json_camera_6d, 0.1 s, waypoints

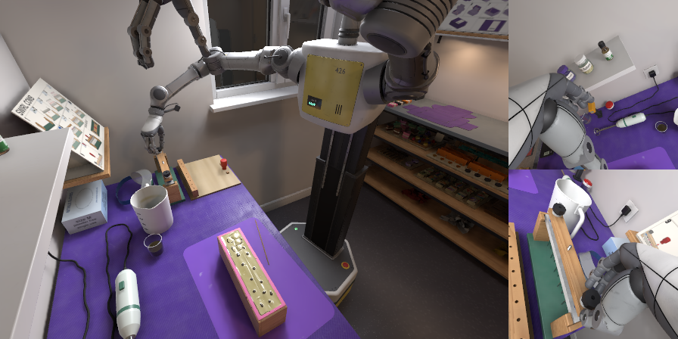R -434 -94 1077, 1 82 58, -31 55 -77, 31, tips 15 27 133, 26 75 135, 6 74 135, -11 46 60. L -148 -218 450, 1 82 58, 74 -39 54, 104, tips 9 10 133, 25 -112 135, 6 -113 135, -11 -113 131. Base. Camera 687, -1 -82 -58
{"right": {"position": [-0.434, -0.094, 1.077], "rotation": [0.952, 0.170, -0.254, -0.306, 0.554, -0.774], "gripper": 0.031, "thumb": [0.015, 0.027, 0.133], "index": [0.026, 0.075, 0.135], "middle": [0.006, 0.074, 0.135], "ring": [-0.011, 0.046, 0.060]}, "left": {"position": [-0.148, -0.218, 0.450], "rotation": [-0.667, -0.424, 0.612, 0.745, -0.393, 0.539], "gripper": 0.104, "thumb": [0.009, 0.010, 0.133], "index": [0.025, -0.112, 0.135], "middle": [0.006, -0.113, 0.135], "ring": [-0.011, -0.113, 0.131]}, "base": [0.000, 0.000, 0.000]}

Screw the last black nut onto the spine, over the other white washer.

{"right": {"position": [-0.436, -0.095, 1.076], "rotation": [0.951, -0.187, 0.247, 0.310, 0.549, -0.776], "gripper": 0.033, "thumb": [0.014, 0.026, 0.134], "index": [0.026, 0.075, 0.135], "middle": [0.006, 0.075, 0.135], "ring": [-0.011, 0.044, 0.070]}, "left": {"position": [-0.149, -0.219, 0.450], "rotation": [-0.667, -0.424, 0.612, 0.745, -0.393, 0.539], "gripper": 0.104, "thumb": [0.009, 0.010, 0.133], "index": [0.025, -0.112, 0.135], "middle": [0.006, -0.113, 0.135], "ring": [-0.011, -0.113, 0.131]}, "base": [0.000, 0.000, 0.001]}
